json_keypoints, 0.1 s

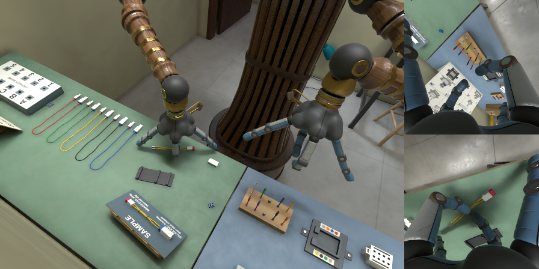R 693 -133 815, 0 0 -100, 87 50 0, 9, tips 0 -16 157, 140 0 162, 0 12 155, -141 0 162. L 675 253 1013, 34 0 -94, -93 -15 -34, 30, tips 0 25 163, 146 0 158, 0 -25 163, -143 0 160. Base. Camera 1151 198 1577, -57 -29 -77, -51 86 6
{"right": {"points": [693.1, -133.2, 935.3, 680.7, -140.3, 815.3, 705.9, -125.8, 815.4], "thumb": [0.0, -16.5, 157.5], "index": [140.0, 0.0, 162.3], "middle": [0.2, 12.2, 155.3], "ring": [-141.4, 0.0, 161.7]}, "left": {"points": [633.4, 253.3, 1125.7, 651.2, 249.3, 1004.4, 697.9, 256.7, 1021.4], "thumb": [0.0, 24.7, 162.7], "index": [145.8, 0.0, 157.6], "middle": [0.1, -25.1, 162.9], "ring": [-143.4, 0.0, 160.0]}, "base": [0.0, 0.0, 0.000]}

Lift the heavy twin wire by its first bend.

{"right": {"points": [699.6, -144.0, 939.7, 681.2, -154.6, 819.6, 718.4, -133.1, 819.7], "thumb": [0.0, -21.6, 162.4], "index": [145.9, -0.2, 157.0], "middle": [0.2, 21.6, 162.7], "ring": [-146.3, 0.0, 157.7]}, "left": {"points": [633.2, 253.2, 1125.6, 650.9, 249.1, 1004.3, 697.8, 256.7, 1021.4], "thumb": [0.0, 24.8, 162.7], "index": [145.9, 0.0, 157.5], "middle": [0.1, -25.6, 163.1], "ring": [-146.9, 0.0, 156.4]}}
